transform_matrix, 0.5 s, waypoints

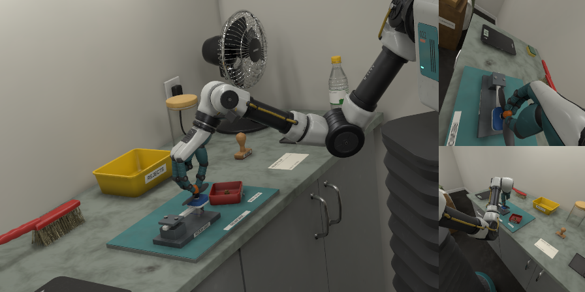R 551 -294 107, 0 0 -100, 95 30 0, 6, tips 12 35 123, 24 56 124, 7 56 124, -10 40 60, -21 39 54. Base. Camera 709 1344 742, -13 -94 -31, -97 18 -14
matrix: -0.301 0.954 -0.002 0.551 0.954 0.301 0.000 -0.294 0.001 -0.002 -1.000 0.107; gripper: 0.006; thumb: 0.012 0.035 0.123; index: 0.024 0.056 0.124; middle: 0.007 0.056 0.124; ring: -0.010 0.040 0.060; little: -0.021 0.039 0.054
base: 0.000 0.000 0.000

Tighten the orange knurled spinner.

matrix: 0.633 0.774 -0.001 0.550 0.774 -0.633 0.004 -0.291 0.002 -0.003 -1.000 0.106; gripper: 0.000; thumb: 0.020 0.057 0.115; index: 0.022 0.046 0.120; middle: 0.006 0.045 0.119; ring: -0.010 0.041 0.056; little: -0.021 0.040 0.053
